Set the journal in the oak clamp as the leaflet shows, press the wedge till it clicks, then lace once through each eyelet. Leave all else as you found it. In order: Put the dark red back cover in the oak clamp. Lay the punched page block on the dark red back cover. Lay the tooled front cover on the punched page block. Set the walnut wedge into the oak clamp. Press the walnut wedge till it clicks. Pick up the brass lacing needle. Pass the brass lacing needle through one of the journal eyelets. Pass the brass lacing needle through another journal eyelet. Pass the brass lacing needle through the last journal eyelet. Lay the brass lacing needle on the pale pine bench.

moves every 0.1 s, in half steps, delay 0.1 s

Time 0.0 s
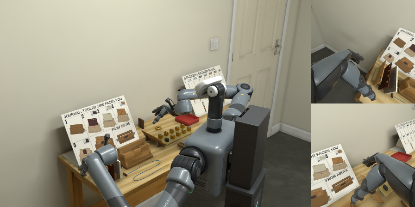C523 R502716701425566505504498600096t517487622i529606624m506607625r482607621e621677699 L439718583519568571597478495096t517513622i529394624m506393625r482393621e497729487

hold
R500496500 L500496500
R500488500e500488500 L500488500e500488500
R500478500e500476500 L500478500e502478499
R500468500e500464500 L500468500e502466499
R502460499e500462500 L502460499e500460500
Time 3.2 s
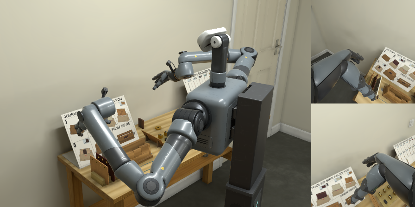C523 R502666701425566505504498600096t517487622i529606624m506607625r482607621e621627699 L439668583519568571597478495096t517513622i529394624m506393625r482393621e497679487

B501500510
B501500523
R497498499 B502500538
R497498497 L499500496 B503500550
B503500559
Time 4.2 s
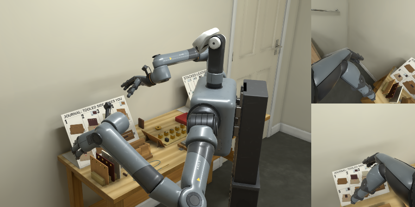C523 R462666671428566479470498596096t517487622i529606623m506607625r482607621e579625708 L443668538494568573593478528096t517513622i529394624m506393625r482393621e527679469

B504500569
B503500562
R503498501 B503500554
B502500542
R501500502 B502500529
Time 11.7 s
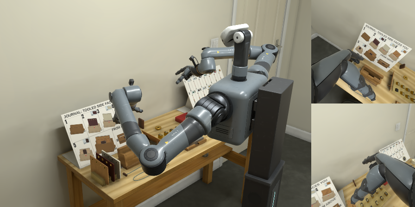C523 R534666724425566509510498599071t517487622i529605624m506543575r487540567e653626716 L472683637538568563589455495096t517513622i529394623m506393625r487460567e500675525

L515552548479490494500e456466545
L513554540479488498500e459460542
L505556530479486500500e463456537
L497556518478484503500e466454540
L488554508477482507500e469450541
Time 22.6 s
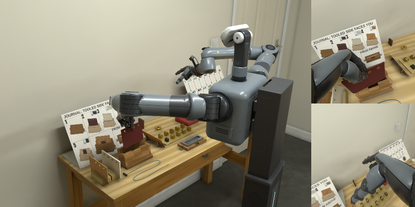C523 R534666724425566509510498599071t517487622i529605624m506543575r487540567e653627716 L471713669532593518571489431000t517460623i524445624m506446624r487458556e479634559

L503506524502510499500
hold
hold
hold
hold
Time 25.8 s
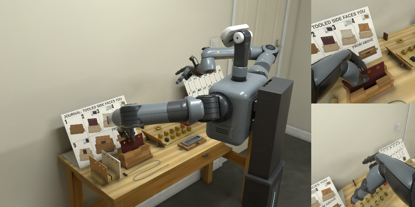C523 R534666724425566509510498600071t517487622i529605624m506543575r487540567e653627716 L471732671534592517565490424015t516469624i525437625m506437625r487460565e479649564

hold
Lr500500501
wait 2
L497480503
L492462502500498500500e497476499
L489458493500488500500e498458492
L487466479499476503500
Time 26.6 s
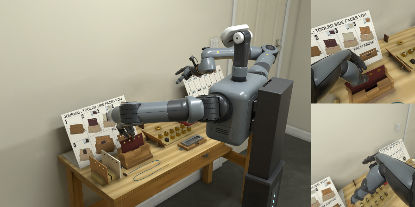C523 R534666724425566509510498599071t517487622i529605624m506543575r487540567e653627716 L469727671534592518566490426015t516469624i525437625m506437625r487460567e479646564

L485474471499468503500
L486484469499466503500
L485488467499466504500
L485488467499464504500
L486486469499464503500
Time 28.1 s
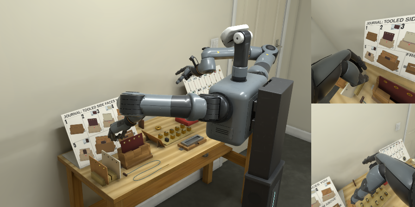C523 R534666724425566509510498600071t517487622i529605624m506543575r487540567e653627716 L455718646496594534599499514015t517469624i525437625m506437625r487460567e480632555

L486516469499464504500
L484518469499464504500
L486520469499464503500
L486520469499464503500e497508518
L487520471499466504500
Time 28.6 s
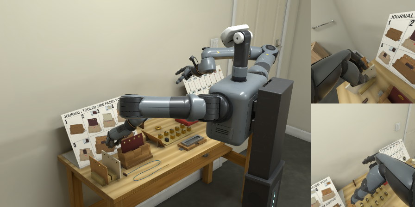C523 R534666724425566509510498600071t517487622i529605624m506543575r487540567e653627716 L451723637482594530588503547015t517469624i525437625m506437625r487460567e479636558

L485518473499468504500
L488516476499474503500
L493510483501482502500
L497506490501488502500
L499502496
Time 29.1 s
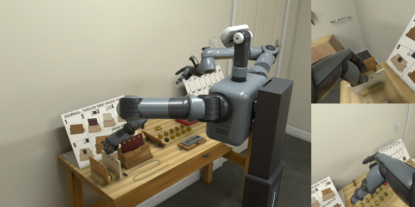C523 R534666724425566509510498600071t517487622i529605624m506543575r487540567e653628716 L447727631472593524575505566015t516469624i525437625m506437625r487460567e479639561

hold
L500500500
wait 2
L500518500498500501500
L501538502
L501542502498500501500
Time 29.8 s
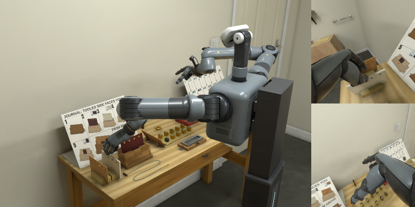C523 R534665724425566509510498600071t517487622i529605624m506543575r487540567e653628716 L447729631471593523574506567015t517469624i525437625m506437625r487460567e478641562

L500534500
L500518500
hold
hold
hold
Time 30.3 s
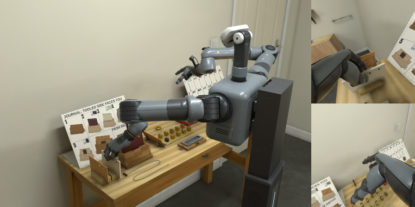C523 R534666724425566509510498600071t517487622i529605624m506543575r487540567e653628716 L447736631471593522574507567015t517469624i525437625m506437625r487460567e478645565

Lt500497500i500503500m500503500
Lt500495500i500505500m500505500
Lt500495500i499505500m500505500
Lt500495500i499506500m500505500
Lt500495500i499506500m500505500
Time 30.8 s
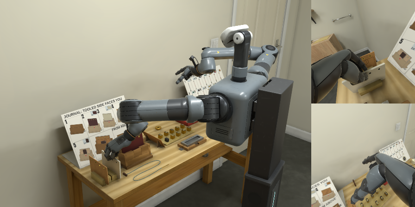C523 R534666724425566509510498600071t517487622i529605624m506543575r487540567e653628716 L447736631471593522574507567006t517464624i524442625m506442625r487460567e478645565

Lt500499500m500505500
Lt500498499i500503499m500501499
Lt501490497i500505498m500503498r500500499
Lt502481493i499508496m500506496r500500497
Lt503478492i499510496m500508496
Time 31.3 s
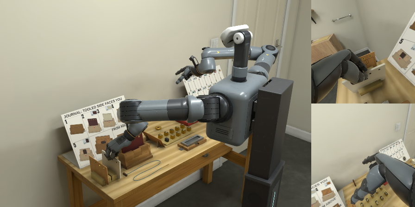C523 R534666724425566509510498600071t517487622i529605624m506543575r487540567e653628716 L447736631471593522574507567002t516463624i524445625m506445624r487460566e478645565

Lr500500497
Li499511496m500509496r500500497
Lr500500497
Lr500500497
hold
L499496498r500499497
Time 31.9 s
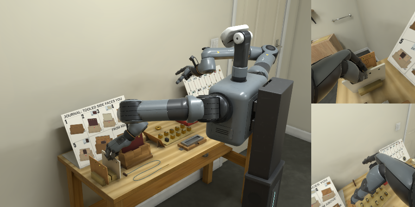C523 R534666724425566509510498600071t517487622i529605624m506543575r487540567e653628716 L447736631471593522574507567001t516462624i524445625m506445624r487460561e478645565

L500478500
L500456500
L500428500r500499498
L500406500
L502394499
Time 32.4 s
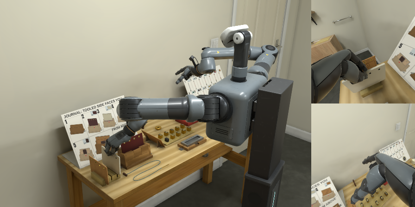C523 R534666724425566509510498600071t517487622i529605624m506543575r487540567e653628716 L447727631471593522574507567001t516462624i524445625m506445625r487458557e478640562

L504396501499504498500
L510426505499516496500
L519464509499528496500
L523490512501536496500
L523500512501538496500
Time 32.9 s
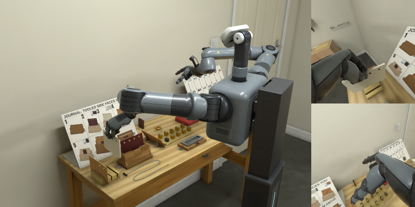C523 R534666724425566509510498600071t517487622i529605624m506543575r487540567e653628716 L450706632476594525581505558001t516462624i524445625m506445625r486458556e480629554

L524504511501536496500
L526504511501536496500
L526504511500538494500
L524504511500538494500
L524504511501538496500
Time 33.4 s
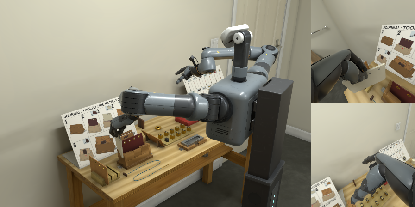C523 R534666724425566509510498600071t517487622i529605624m506543575r487540567e653628716 L457707636490595531596501526001t516462624i524445625m506445625r486458556e483627546

L524504511501538496500
L524506511501536496500e508492479
L525506513500536494500e506492486
L522504516500538494500
L519506521501536496500
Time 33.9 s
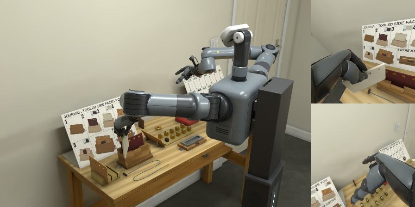C523 R534665724425566509510498600071t517487622i529605624m506543575r487540567e653627716 L465708639506595532600496491001t516462624i524445625m506445625r486458556e485625540

L518506530501536496500
L516506539500538494500
L511506549500538494500
L505508557501536496500
L502508566501536496500
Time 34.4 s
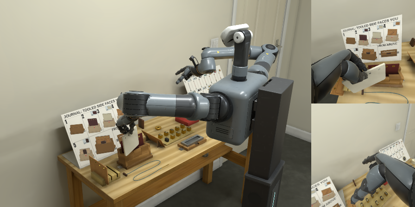C523 R534666724425566509510498600071t517487622i529605624m506543575r487540567e653627716 L470710648522594526590491457001t516462624i524445625m506445625r486458556e483627543

L502508573501536496500
L500508573503534495500
L500508565503530495500
L500506546501522497500
L501502529501514497500
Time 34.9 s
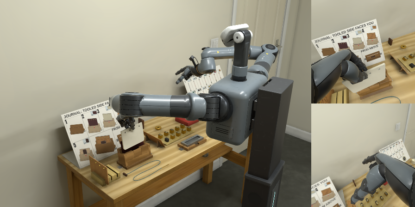C523 R534666724425566509510498599071t517487622i529605624m506543575r487540567e653626716 L471712666533593518571488431001t516462624i524445625m506445625r486458556e479634557

hold
L501500502
hold
hold
hold
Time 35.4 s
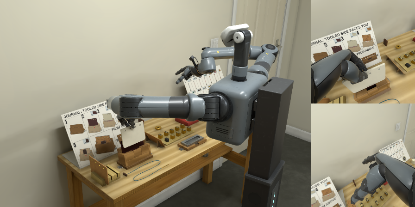C523 R534666724425566509510498600071t517487622i529605624m506543575r487540567e653626716 L471713670535592516566487426001t516462624i524445625m506445625r486458556e479637560

L494508506501500504500
L489518512504498505500
L491524511
L495526506503500501500
L500526500e498506507
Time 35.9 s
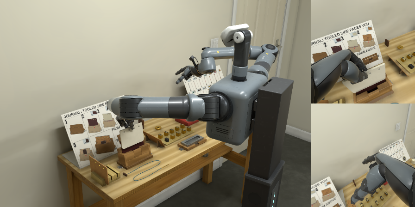C523 R534666724425566509510498600071t517487622i529605624m506543575r487540567e653627716 L469716672533593518567490427001t516462624i524445625m506445625r486458556e478639562

L503528497
L505526496
L505526494
L503522497
L503520497
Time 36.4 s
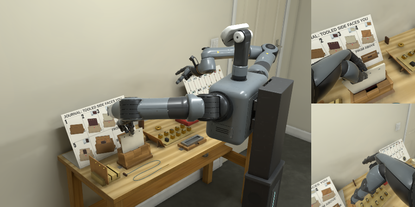C523 R534666724425566509510498600071t517487622i529605624m506543575r487540567e653626716 L470723672533593518567491426000t516462624i524445625m506445624r486458556e478642564

L501512497
L501504497
hold
hold
L500500500497500499500t503485495i499509497m500506497
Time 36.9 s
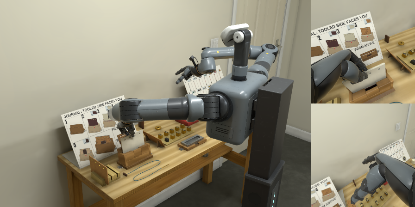C523 R534666724425566509510498600071t517487622i529605624m506543575r487540567e653626716 L471726671533593518567491426000t516462624i524445625m506445625r486458556e478643564

Lt501495499i500503499m500502499
L500500500500500500500t500501500i500499500m500499500
Lt500501500i500498500
Lt500501500i500498500m500498500
Lt500502500i500498500m500497500
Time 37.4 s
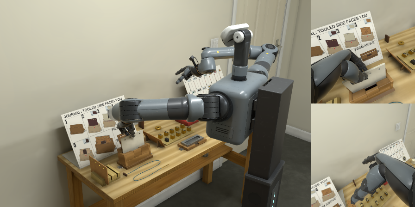C523 R534666724425566509510498600071t517487622i529605624m506543575r487540567e653626716 L471726671533593518567490427004t516464624i524443625m506444625r486458556e478643564

Lt500505500i501494500m500494500r500501502
Lm500494500r500501505
Lr500500506
Lr500501506
Lr500501505
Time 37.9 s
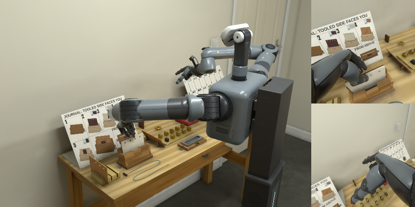C523 R534666724425566509510498600071t517487622i529605624m506543575r487540567e653626716 L471726671533593518567490427015t516469624i525437625m506437625r487459561e478643564

Lr500501504
hold
hold
L497478503
L492460502500496500500
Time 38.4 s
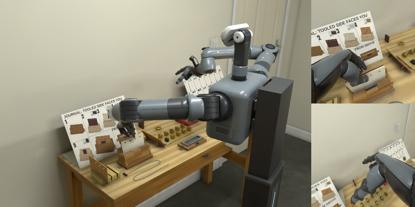C523 R534666724425566509510498600071t517487622i529605624m506543575r487540567e653626716 L471726671533593518567490427016t516469624i525437625m506437625r487460566e478643564

L483462486501484502500
L475476468501472504500
L474488458499466504500
L473496456499464503500
L473500454499464503500
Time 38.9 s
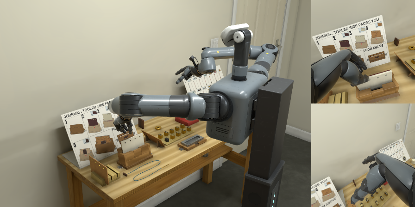C523 R534666724425566509510498600071t517487622i529605624m506543575r487540567e653626716 L465719666527593524580492440016t516469624i525437625m506437625r487460566e479635560

L473500454499462504500
L473498456499462504500
L473498456499462504500
L473502454499462504500
L475504455499462504500e503494491
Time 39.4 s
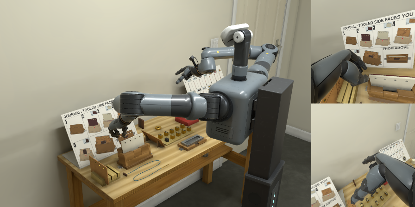C523 R534666724425566509510498600071t517487622i529605624m506543575r487540567e653626716 L458719655515594531595495468016t516469624i525437625m506437625r487460566e480632553

L475504455499462504500
L473504456499462504500
L473508454499462504500
L475510455499462504500
L475510455497462505500
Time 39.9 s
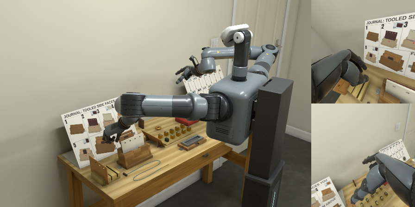C523 R534666724425566509510498599071t517487622i529605624m506543575r487540567e653627716 L449720642498594534600499507016t516469624i525437625m506437625r487460566e481632550

L473512456497464503500
L474514458499464503500
L474514458499462504500
L473514456499462504500
L473516456499462504500
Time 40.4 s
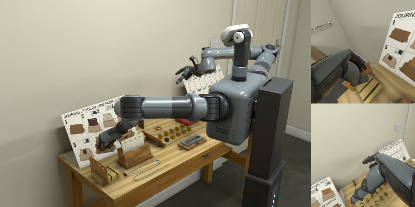C523 R534666724425566509510498600071t517487622i529605624m506543575r487540567e653627716 L441723630483594530591503541016t516469624i525437625m506437625r487460566e480634550

L475514460499466504500
L479512467499470504500
L486508477499478503500
L491504486501488502500
hold
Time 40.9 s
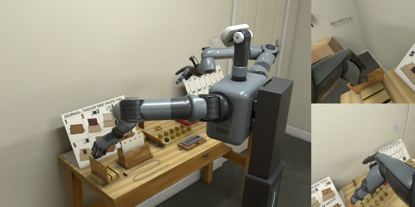C523 R534666724425566509510498600071t517487622i529605624m506543575r487540567e653627716 L435727620472593523575506566016t516469624i525437625m506437625r487460566e480637552

L499500498500498500500
hold
hold
hold
L497512497501500497500
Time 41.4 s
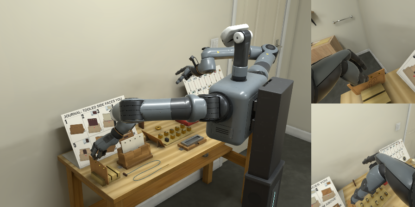C523 R534666724425566509510498600071t517487622i529605624m506543575r487540567e653627716 L434727619471593522573506568016t516469624i525437625m506437625r487460566e480638552

L496524493505500496500
L495532491507500496500
L496534493505500496500
L499530496
L502522499
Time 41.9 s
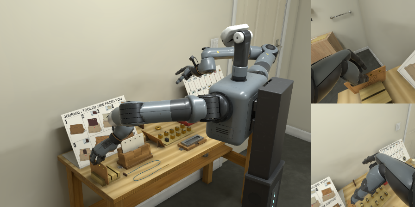C523 R534666724425566509510498600071t517487622i529605624m506543575r487540567e653627716 L433734618474593526573501568016t516469624i525437625m506437625r487460566e480641551

L502510499
hold
hold
hold
Lt501493500i499507500m500505500
hold
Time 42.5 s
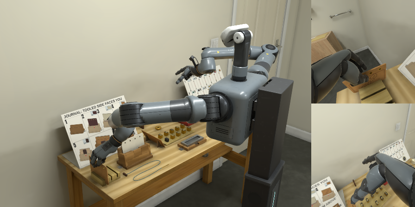C523 R534666724425566509510498600071t517487622i529605624m506543575r487540567e653627716 L433736617474593526573501568016t516469624i525437625m506437625r487460566e480642552

Lt500493499i499508499m500505500
Lt500493499i499507499m500506500
Lt500499500m500505500
Li500501500m500506500
Lt501494498i500504499m500501499
